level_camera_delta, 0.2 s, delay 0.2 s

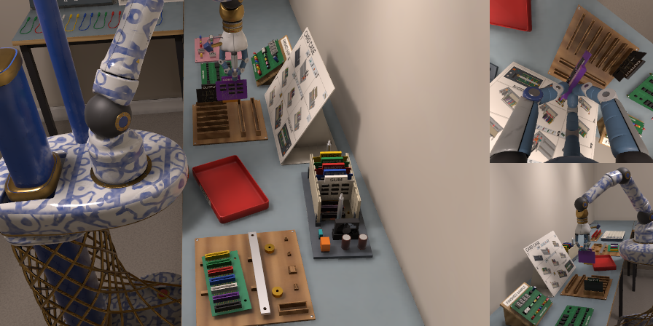R -58 794 1434, -1 100 -6, -7 6 100, 5, tips 0 -13 146, 7 6 144, -7 6 144. Base. Camera 1003, -2 63 78, 100 3 0

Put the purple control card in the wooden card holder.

R444530583499498500495t500509495i493493495m507493495
